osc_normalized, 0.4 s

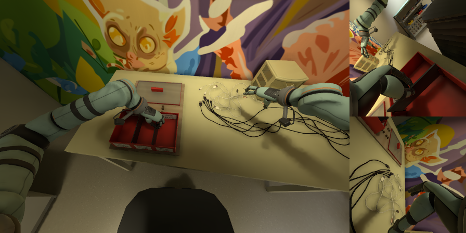R 539 -337 141, 40 -21 -89, 70 70 15, 81, tips 13 -10 103, 18 89 104, 3 90 105. L 431 93 84, 0 7 -100, 4 100 7, 0, tips 12 -34 105, 19 -45 105, 4 -46 106. Base. Head 2 44. Camera 187 1 533, 55 2 -84, 3 -100 -1

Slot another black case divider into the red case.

[0.000, 0.000, 0.000, 0.000, 0.000, 0.000, -1.00, 0.000, 0.000, 0.000, 0.000, 0.000, 0.000, 0.000, 0.000, 0.000, 0.002, -0.003, -0.113, 0.000, 0.000, 0.000, 1.00, 0.000, 0.000, 0.000, 0.000, 0.000, 0.000, 0.000, 0.000, 0.000, 0.000, 0.000, 0.000, 0.000, 0.000]
